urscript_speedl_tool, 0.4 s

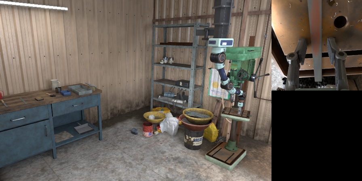R 1239 859 2221, 0 100 0, 57 0 82, 40. Base. Camera 874, 0 26 97, 100 0 0

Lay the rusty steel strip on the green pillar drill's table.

speedl(in_tool([-0.001, -0.027, -0.032, 0.00, 0.00, 0.00]), a=5)
rq_move(150)
set_base([0.000, 0.000, 0.000])
